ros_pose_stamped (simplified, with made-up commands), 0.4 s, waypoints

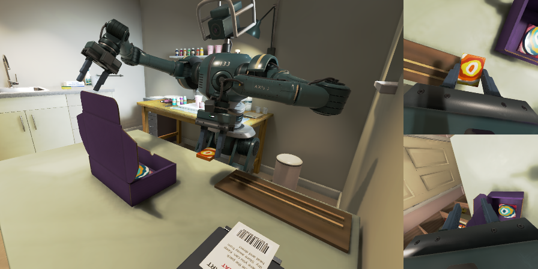R 609 -148 285, 57 2 -82, -82 -2 -57, 46. L 438 240 107, 24 2 -97, 11 -99 0, 48. Base. Camera 864 557 342, -73 -60 -32, -65 76 4
right_pose: {position: {x: 0.6087, y: -0.1476, z: 0.2846}, orientation: {x: -0.682, y: 0.667, z: -0.208, w: 0.216}}
right_gripper: {position: 0.0460}
left_pose: {position: {x: 0.4376, y: 0.2398, z: 0.1069}, orientation: {x: -0.991, y: -0.055, z: -0.122, w: 0.006}}
left_gripper: {position: 0.0477}
base: {forward: 0.0000, left: 0.0000, turn_left: 0.000}

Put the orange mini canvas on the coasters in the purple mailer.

right_pose: {position: {x: 0.6084, y: -0.1476, z: 0.2847}, orientation: {x: -0.682, y: 0.667, z: -0.208, w: 0.216}}
left_pose: {position: {x: 0.5283, y: 0.1205, z: 0.1065}, orientation: {x: -0.992, y: -0.026, z: -0.124, w: 0.000}}
left_gripper: {position: 0.0439}
base: {forward: -0.0001, left: 0.0002, turn_left: 0.000}
